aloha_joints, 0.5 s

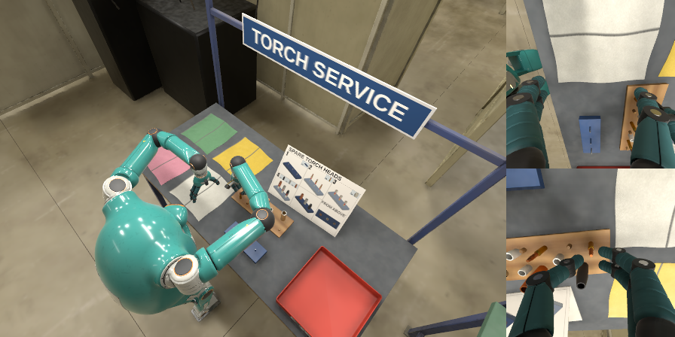R joints 95 32 -77 83 92 -86 -19, 477 -8 947, 0 1 -100, 1 100 1, 21, tips 0 -19 144, 12 19 146, -12 19 146. L joints 82 50 -58 123 -88 99 84, 341 94 988, -1 -1 -100, 100 -10 -1, 126, tips 0 75 145, 12 -74 147, -12 -74 147. Torso joints 482. Base. Camera 6 -566 2166, 41 41 -82, 70 -71 0
[1.432, 0.865, -1.016, 2.150, -1.535, 1.729, 1.472, 1.00, 0.000, 0.075, 0.145, 0.012, -0.074, 0.147, -0.012, -0.074, 0.147, 1.662, 0.563, -1.341, 1.453, 1.605, -1.497, -0.335, 0.17, 0.000, -0.019, 0.144, 0.012, 0.019, 0.146, -0.012, 0.019, 0.146, 0.482, 0.000, 0.000, 0.000]

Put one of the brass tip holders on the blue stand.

[1.433, 0.865, -1.016, 2.150, -1.534, 1.729, 1.472, 1.00, 0.000, 0.075, 0.145, 0.012, -0.074, 0.147, -0.012, -0.074, 0.147, 1.612, 0.547, -1.363, 1.445, 1.560, -1.456, -0.338, 0.18, 0.000, -0.021, 0.145, 0.012, 0.019, 0.147, -0.012, 0.019, 0.147, 0.482, 0.000, 0.000, 0.000]
